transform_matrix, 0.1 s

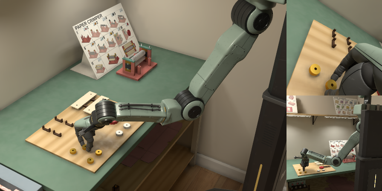R 487 476 30, 0 0 -100, 98 -21 0, 10, tips 20 36 149, 20 78 151, 8 52 90, -14 48 80. Base. Camera -440 1326 1099, 50 -67 -55, -79 -62 3
matrix: 0.210 0.978 0.003 0.487 0.978 -0.210 -0.001 0.476 0.000 0.003 -1.000 0.030; gripper: 0.010; thumb: 0.020 0.036 0.149; index: 0.020 0.078 0.151; middle: 0.008 0.052 0.090; ring: -0.014 0.048 0.080
base: 0.000 0.000 0.000

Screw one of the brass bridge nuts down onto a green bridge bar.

matrix: 0.209 0.978 0.003 0.487 0.978 -0.209 -0.001 0.476 -0.001 0.003 -1.000 0.029; gripper: 0.006; thumb: 0.020 0.039 0.147; index: 0.022 0.072 0.149; middle: 0.008 0.052 0.088; ring: -0.013 0.048 0.079
